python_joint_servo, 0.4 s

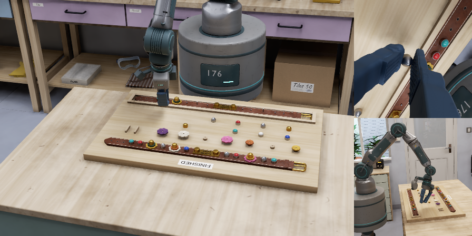R joints 19 40 111 -11 46 -104, 431 -175 79, -32 -4 -95, -94 -7 32, 14. Torso joints 264. Camera 1890 63 888, -85 -11 -51, -11 99 -3
arm.servo_j([0.332, 0.697, 1.945, -0.193, 0.807, -1.821])
arm.gripper.move(0.014)
torso.move(0.264)

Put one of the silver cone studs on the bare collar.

arm.servo_j([0.259, 0.638, 2.114, -0.090, 0.715, -1.674])
arm.gripper.move(0.013)
